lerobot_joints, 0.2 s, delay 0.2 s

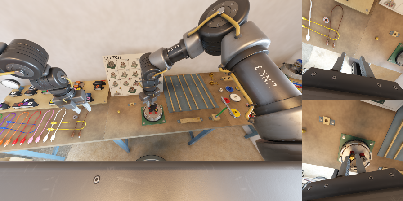R joints 107 -7 -126 96 -51 14 -20, 474 6 113, 0 0 -100, 54 -84 0, 19. L joints 118 55 -120 135 -74 6 0, 386 345 194, 0 0 -100, 22 -98 0, 43. Torso joints 758. Base. Head 0 54. Camera 123 0 639, 58 0 -81, 0 -100 0
{"right_j1.pos": 107.3, "right_j2.pos": -7.5, "right_j3.pos": -125.9, "right_j4.pos": 95.6, "right_j5.pos": -50.8, "right_j6.pos": 13.6, "right_j7.pos": -20.4, "right_grip.pos": 17, "left_j1.pos": 117.9, "left_j2.pos": 54.5, "left_j3.pos": -119.9, "left_j4.pos": 135.2, "left_j5.pos": -74.2, "left_j6.pos": 6.4, "left_j7.pos": 0.1, "left_grip.pos": 39, "t1.pos": 757.6, "forward.pos": 0.0, "left.pos": 0.0, "turn_left.pos": 0.0, "pan.pos": -0.1, "tilt.pos": 54.3}

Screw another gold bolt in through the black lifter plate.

{"right_j1.pos": 108.3, "right_j2.pos": -8.0, "right_j3.pos": -127.0, "right_j4.pos": 96.0, "right_j5.pos": -49.1, "right_j6.pos": 13.9, "right_j7.pos": -73.3, "right_grip.pos": 17, "left_j1.pos": 118.1, "left_j2.pos": 54.6, "left_j3.pos": -119.9, "left_j4.pos": 135.3, "left_j5.pos": -74.3, "left_j6.pos": 6.6, "left_j7.pos": 0.1, "left_grip.pos": 39, "t1.pos": 756.7, "forward.pos": 0.1, "left.pos": 0.0, "turn_left.pos": 0.0, "pan.pos": -0.1, "tilt.pos": 54.3}
